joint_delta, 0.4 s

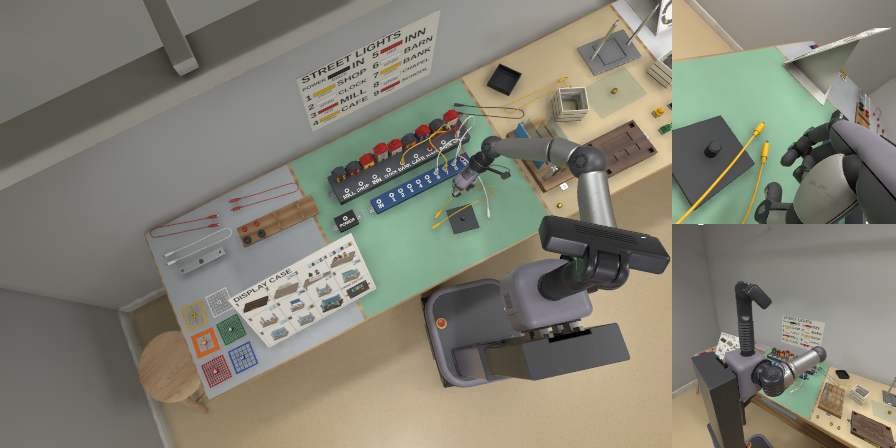R joints 102 14 43 78 -10 -50 -91, 444 45 95, -18 0 -98, -31 95 6, 11, tips 14 23 90, 15 56 92, 5 36 62, -8 34 55. Torso joints 824. Base. Camera -28 440 1687, 28 3 -96, -21 -97 -9

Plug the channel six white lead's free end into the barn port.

R405376456253482142496501t500500500i500500500m500500500r500500500 B500500500
